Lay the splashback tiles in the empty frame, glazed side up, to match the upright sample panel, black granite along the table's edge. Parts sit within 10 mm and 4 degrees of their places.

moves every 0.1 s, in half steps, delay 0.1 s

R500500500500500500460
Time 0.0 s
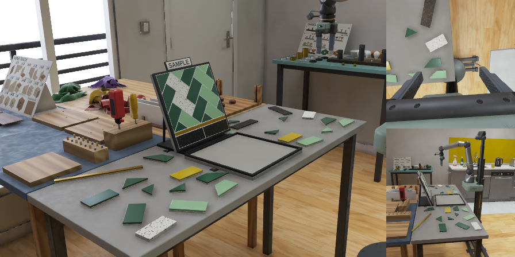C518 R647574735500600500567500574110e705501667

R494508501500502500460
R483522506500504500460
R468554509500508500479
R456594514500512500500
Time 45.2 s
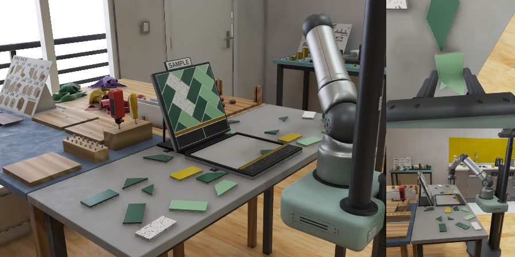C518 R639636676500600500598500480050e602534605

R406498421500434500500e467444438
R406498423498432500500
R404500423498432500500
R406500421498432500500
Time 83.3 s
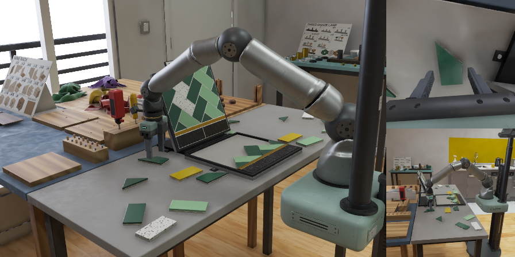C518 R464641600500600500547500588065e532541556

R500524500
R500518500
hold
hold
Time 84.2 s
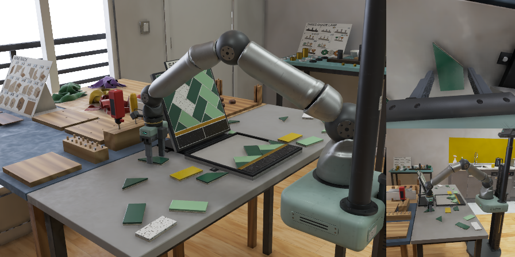C518 R464646600500600500548500588053e530543557

R500500500500500500490
R500496500500500500490
R500472500500500500490
R502448500500498500500
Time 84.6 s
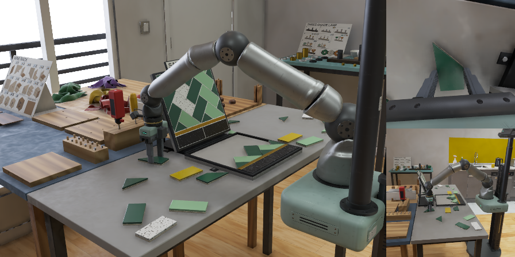C518 R464646600500600500548500588050e530543556

R510450498500488500500
R523468493500476500500
R542484490500460500500
R559494486500446500500
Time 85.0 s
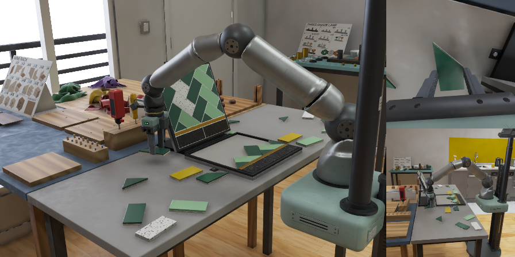C518 R467636599500600500539500592050e534537555

R569500484500434500500
R573500483500426498500
R576498481498424498500
R578498481498424500500
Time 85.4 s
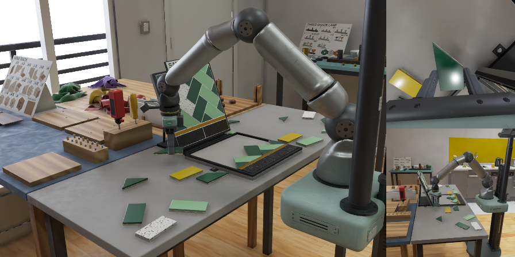C518 R481636596500600500492500600050e545526556

R578498481500424500500
R578500481500424498500
R578500481500424498500
R578500481500424500500
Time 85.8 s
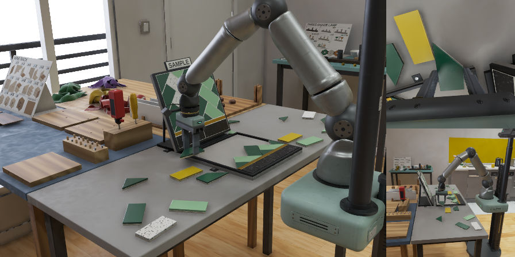C518 R496636592500600500444500583050e557517558

R578498481500424500500e553470496
R575500483498424500500e550474493
R567502484498430500500e545480497
R559504486500442498500e538484500
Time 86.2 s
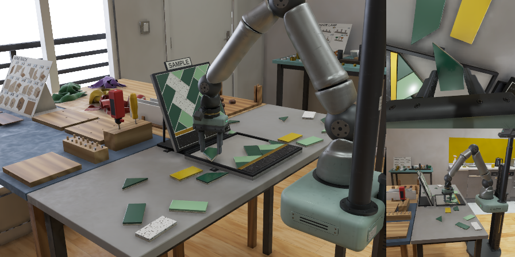C518 R515636588500600500405500531050e569511557

R544508488500458498500e524490502
R527512492500472500500
R512508498500486500500
hold
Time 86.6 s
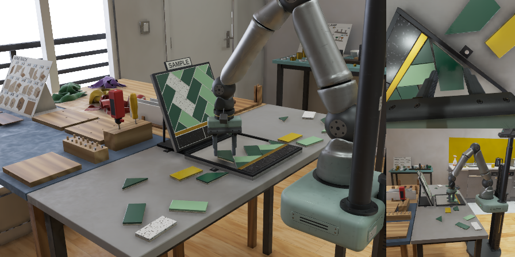C518 R525638585500600500400500497050e575508557

hold
R500506500
R500514500
R500518500
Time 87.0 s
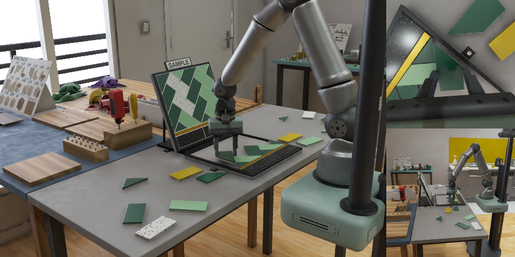C518 R526638585500600500400500495050e575509558

R500518498
R503510492
R506502487
hold
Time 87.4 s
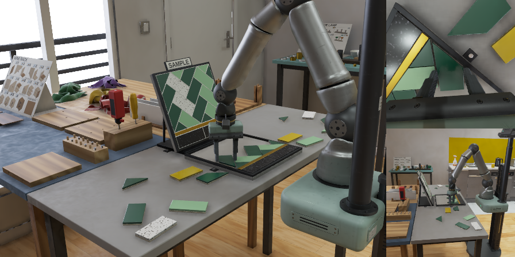C518 R526642584500600500400500495050e573510559

R500500498
hold
hold
R500500500500500500515
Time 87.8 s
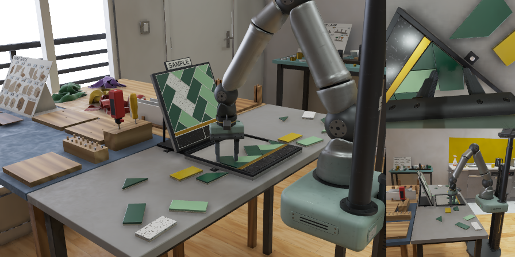C518 R527642583500600500400500495050e573510559

hold
hold
hold
R500496500
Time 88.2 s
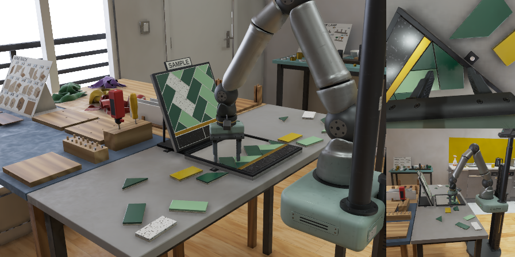C518 R527642583500600500400500495065e573510559

R500484500
R498472498
R492474483500504500500
R483482465500508500500
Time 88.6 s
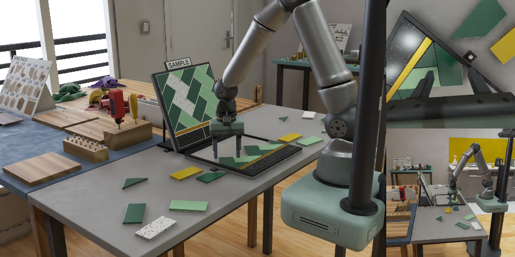C518 R526638583500600500400500496065e575508557

R470492441500512500500
R459498421500516500500
R449500406500518500500
R445500397500522500500
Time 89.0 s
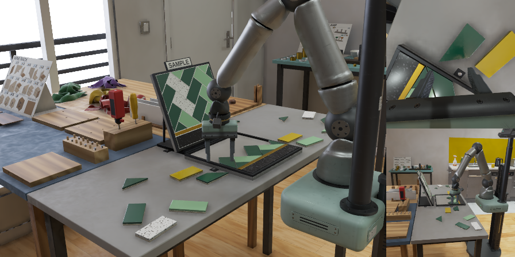C518 R519636568500600501400500506065e574507551

R443500393500522500500
R445500391498522500500
R443500393498522500500
R443500393500522502500
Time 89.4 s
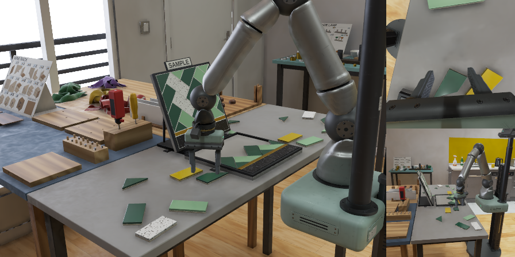C518 R506636544500600500403500523065e567509543

R445500391500522502500
R445500391500524500500e459520447
R443500393500524500500e460524445
R443500393498522500500e459528447
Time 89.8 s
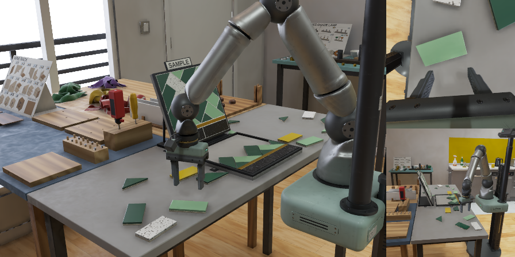C518 R494636520500600501408500540065e558513533

R443502394498522500500
R445506395500520502500
R452514402500518502500
R458520417500518500500
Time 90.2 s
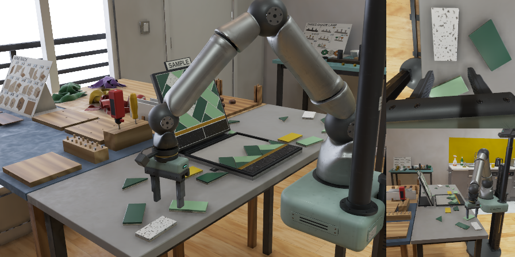C518 R482637497500600500416500554065e549520521

R468520441500514500500
R480518461500508502500
R490520482
R497526495
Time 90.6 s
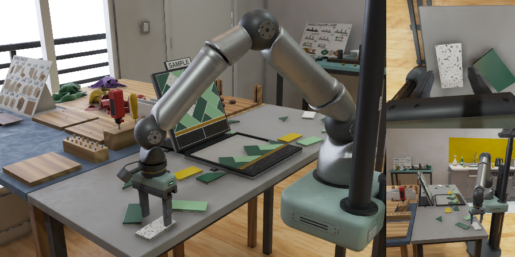C518 R476641485500600501421500561065e542527512

R500522500
R500516500
hold
hold
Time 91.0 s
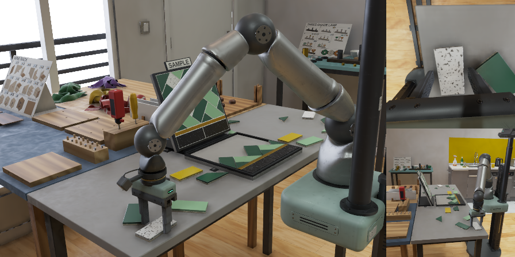C518 R475646485500600501421500561065e540529511

hold
R500500500500500500460
R500500500500500500460
R500500500500500500460
R500500502500500500490
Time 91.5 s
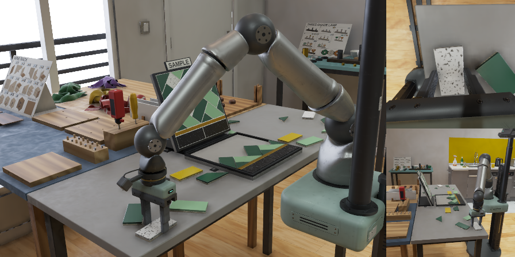C518 R475646485500600500421500561050e540529511

R500490502500500500490
R500474500500500500490
R505462509498502500500
R512458526498506500500
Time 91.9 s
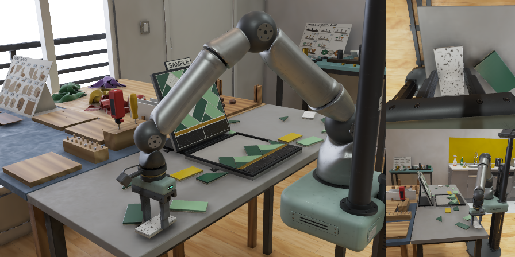C518 R475643485500600500421500561050e541528512

R523464550500510500500
R536478572502516500500
R545490592500520500500
R551496607500522500500
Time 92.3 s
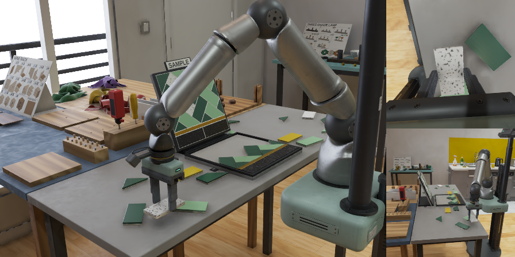C518 R482636498499600500427499569050e548521518

R554498613500524498500
R554498611500524498500
R554498613500524498500
R556498613500524500500
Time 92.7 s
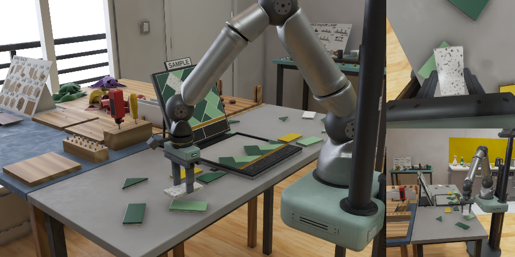C518 R493636523500600500441500581050e556514528

R554500613500524500500e534482531
R556500613500524500500
R554500613500524498500
R556498613502524498500
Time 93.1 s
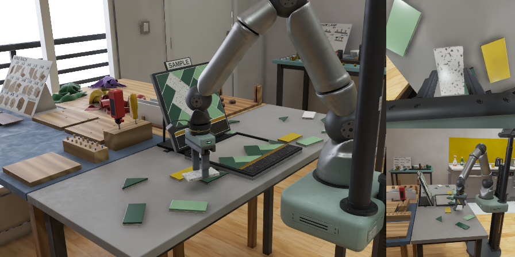C518 R506636548500600499457500590050e564509536

R554500613502524500500
R554498613500524500500
R554500613500524500500
R554500613500524500500
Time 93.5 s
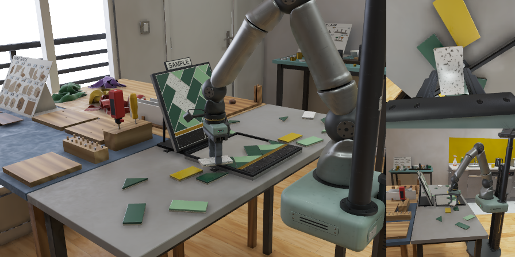C518 R518636573500600499474501597050e569508544

R553500607500524498500
R546504596500522498500
R536508574502516500500
R525512552502510500500
